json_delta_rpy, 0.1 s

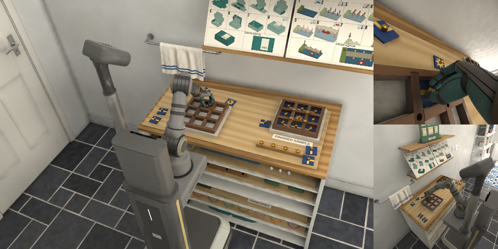R 533 48 57, 0 -3 -100, 71 -70 2, 15, tips 14 26 105, 18 53 106, 4 54 105. Base. Camera -837 -626 1341, 63 38 -68, 43 -90 -11

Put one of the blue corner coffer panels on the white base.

{"arm": {"position": {"x": 10.1, "y": 5.4, "z": 4.8}, "rotation": {"roll": 0.0, "pitch": 0.0, "yaw": 2.0}, "grip": 0.22, "thumb": {"thumb_x": -0.1, "thumb_y": -1.7, "thumb_z": 0.0}, "index": {"index_x": 0.0, "index_y": 1.9, "index_z": 0.0}}}
